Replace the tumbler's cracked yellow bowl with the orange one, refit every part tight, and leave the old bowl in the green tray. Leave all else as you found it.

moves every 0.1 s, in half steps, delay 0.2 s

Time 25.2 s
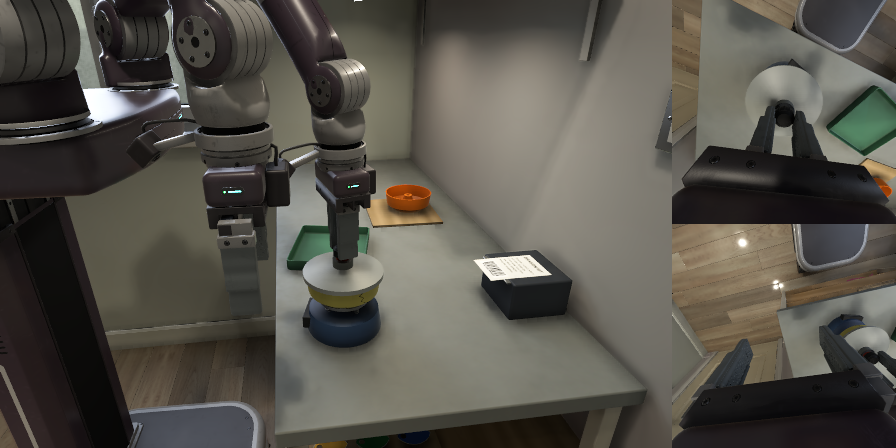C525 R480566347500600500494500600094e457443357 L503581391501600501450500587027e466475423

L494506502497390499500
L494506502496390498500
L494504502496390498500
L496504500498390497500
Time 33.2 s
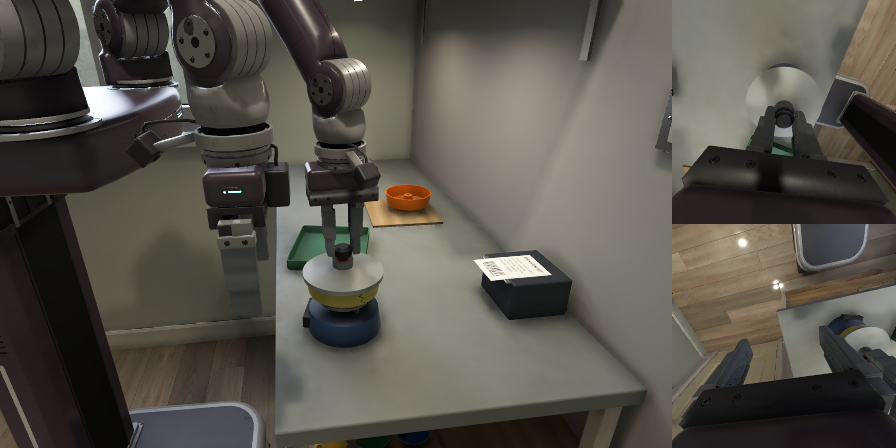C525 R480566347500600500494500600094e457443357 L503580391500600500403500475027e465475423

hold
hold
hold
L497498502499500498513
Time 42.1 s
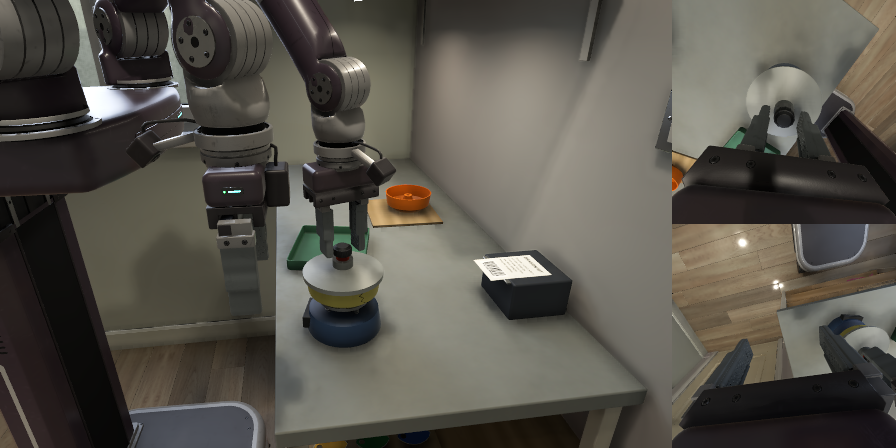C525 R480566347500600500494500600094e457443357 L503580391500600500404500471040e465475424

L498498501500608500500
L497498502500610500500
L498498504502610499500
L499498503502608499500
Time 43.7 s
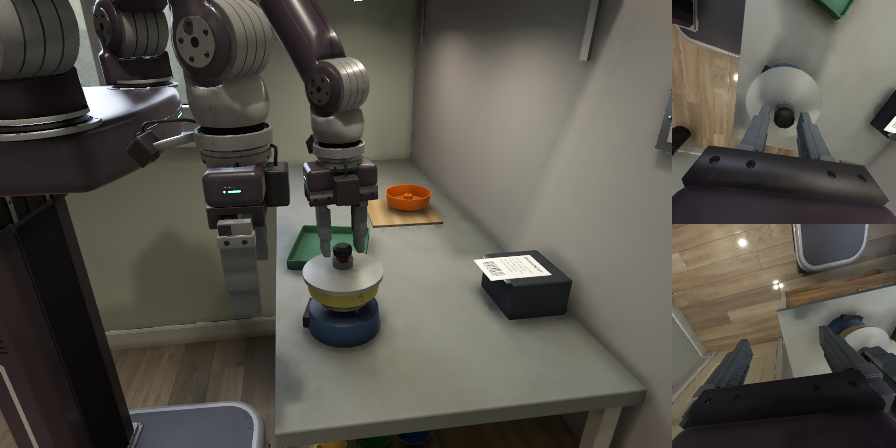C525 R480566347500600500494500600094e457443357 L503580391500600499600500500040e465476424

L498498501502608499500
L497498502502610499500
L497498502500608500500
L498498501500610500500
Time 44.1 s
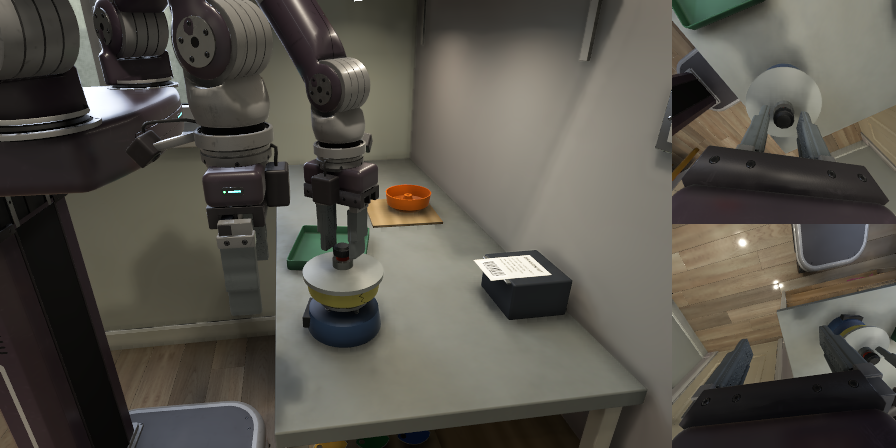C525 R480566347500600500494500600094e457443357 L503580391500600500575500434040e465476424

L498498501502610499500
L498498501502608499500
L498498501500610500500
L499498503500584500500
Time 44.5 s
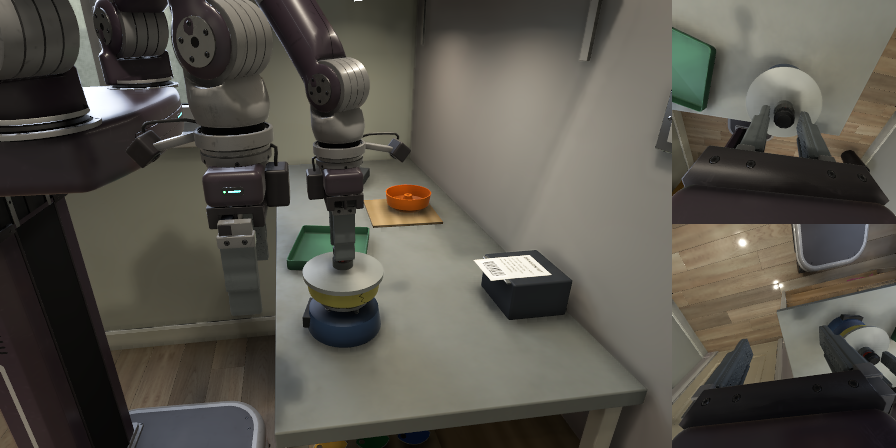C525 R480566347500600500494500600094e457443357 L503580391501600500490500400040e465476423

L499498503500540500500
hold
hold
L497498502500500500461
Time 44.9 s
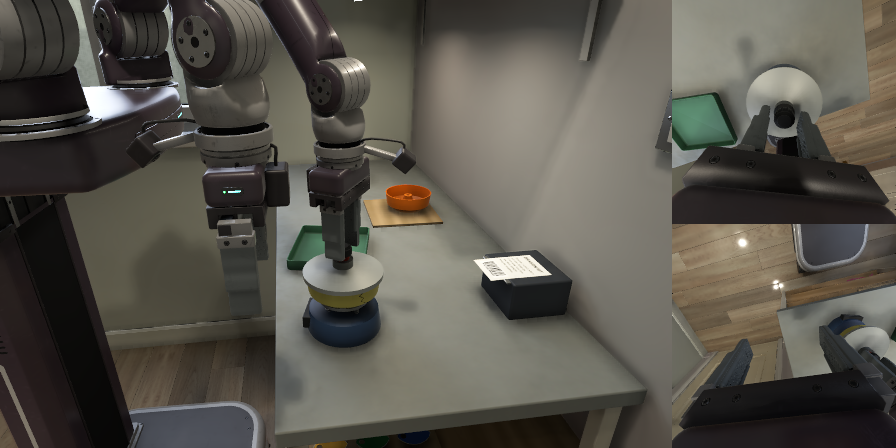C525 R480566347500600500494500600094e457443357 L503580391500600500453500412040e465476424

hold
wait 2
L498498501
hold
hold
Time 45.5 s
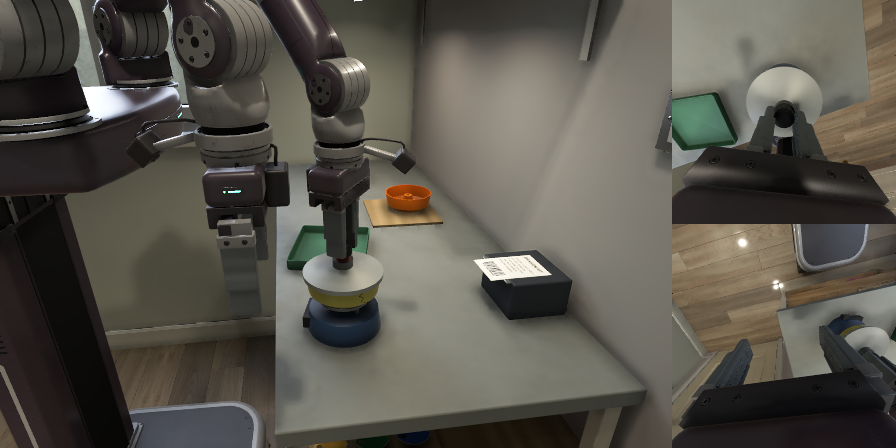C525 R480566347500600500494500600094e457443357 L503580391500600500453500412027e465476424

hold
L498498501500452500500
L498498501500406500500
Re500500500 L498498501499392498500e505494497
L497498502499392498500
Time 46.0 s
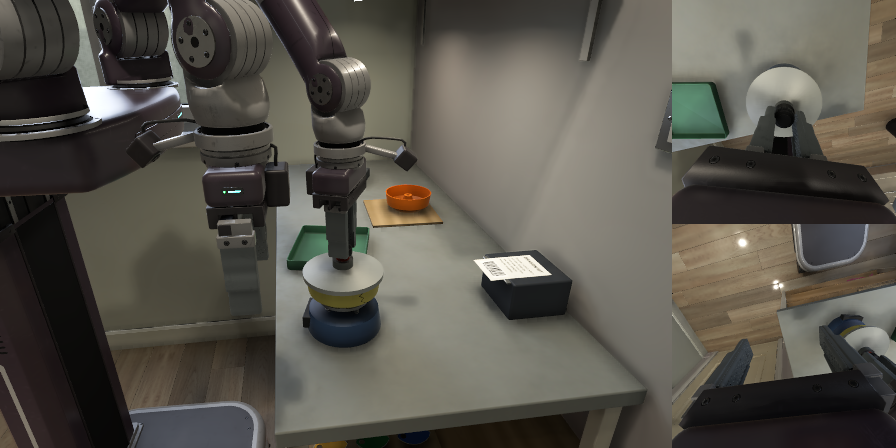C525 R480566347500600500494500600094e457443357 L503580391500600500487500401027e465476424

L497498502500392500500
L498498501498392501500
L499496503497392499500
L499496503499392498500
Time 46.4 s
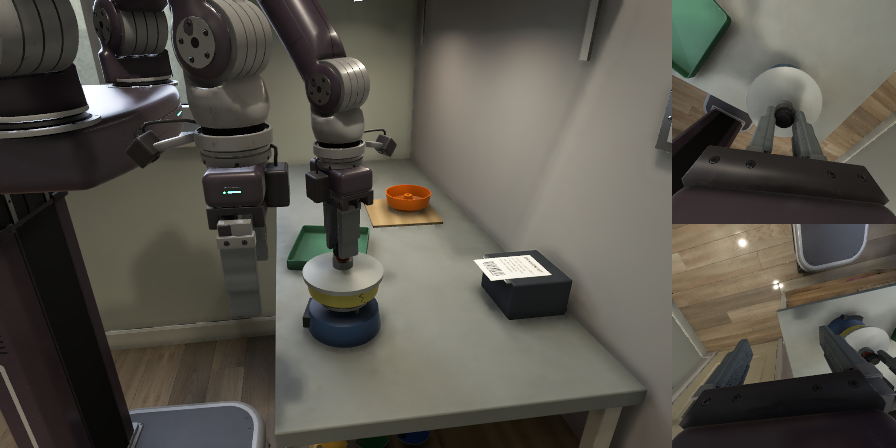C525 R480566347500600500494500600094e457443357 L503580391500600500564500423027e465475423

L497496502500392500500
L497496502500402500500
L498496501500440500500
L498498501500480500500
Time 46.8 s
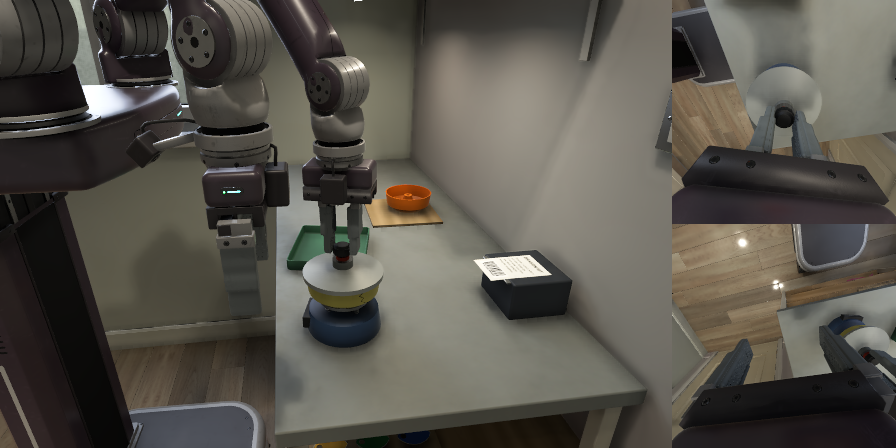C525 R480566347500600500494500600094e457443357 L503580391501600500600499492027e465474423

hold
hold
Re491506504 L498484504500488500500
R500498504500500500460 L500470504500474500500
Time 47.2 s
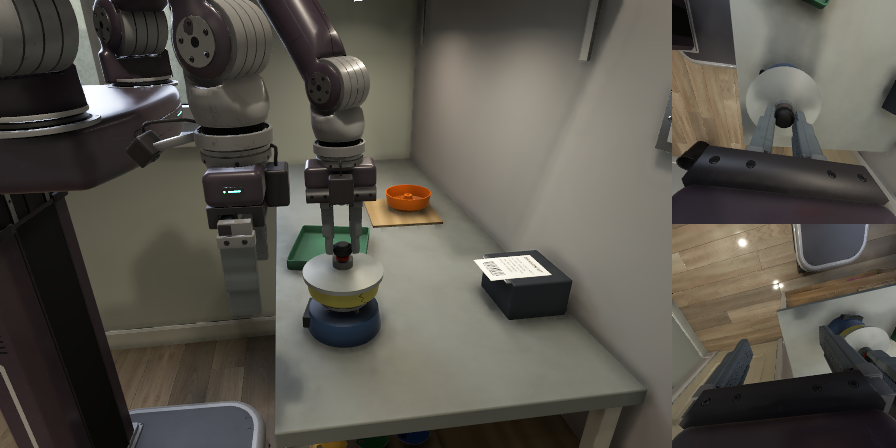C525 R480566347500600500494500600094e457443357 L503580391501600500600499501027e465475423

R506500517500500500460 L506468513500468500500
R513502532500500500467 L516472528498466501500
R525506553 L533486550498466501500
R535508573 L546496568500464500500
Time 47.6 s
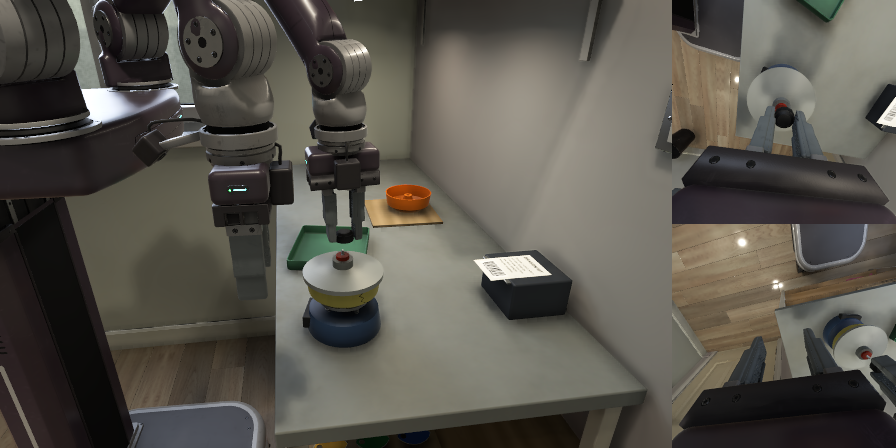C525 R481567350500600500494500600043e457445359 L505574394500600500597500523027e465471426

R540508584 L552504576500464500500
R542508587 L550508577502464499500
R544510586 L545516569502464499500
R544510586 L541524559500464500500
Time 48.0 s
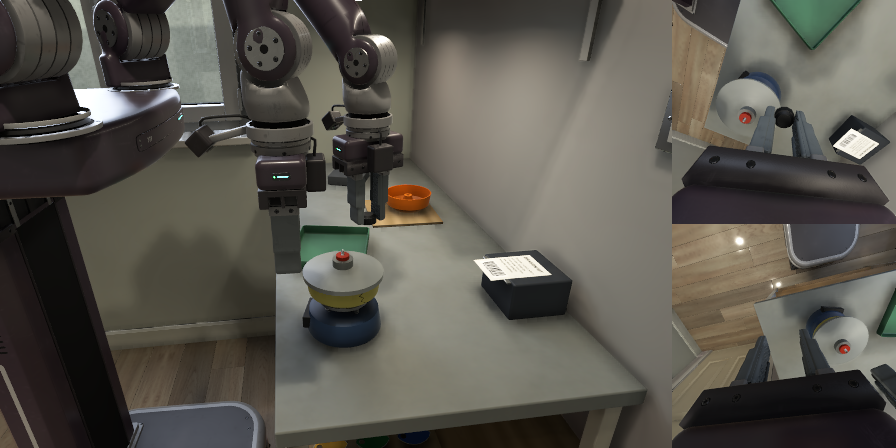C525 R489569365499600500494500600043e462446367 L515574407500600499589501546027e470471433

R540510584 L534538552499464498500
R538508580501500497500 L530548547501464497500
R530506561 L522558538502464499500
R520504542 L518568531500464500500
